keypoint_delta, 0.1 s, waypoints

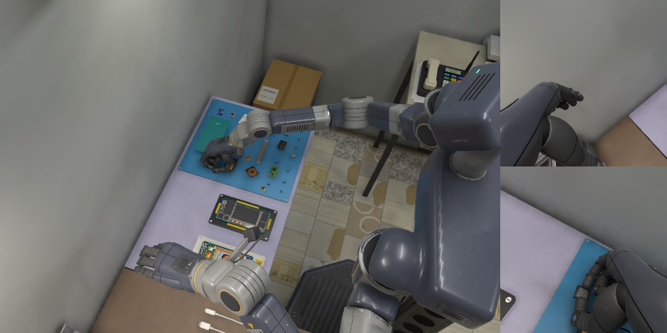R -63 1207 769, -7 96 -26, -96 0 27, 6, tips 18 31 107, 18 61 109, 6 43 74, -10 40 66, -21 39 60. L -119 871 319, -23 97 12, 85 26 -46, 96, tips 15 12 123, 21 -106 124, 4 -106 125, -12 -107 122, -28 -104 102. Base. Camera 2029, 3 84 55, 100 -4 0

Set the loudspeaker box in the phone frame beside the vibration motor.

R500498500494500501506500499t500505497i500497498m500500497r500500497l501500497 L501500501497500499498500499 B500500500
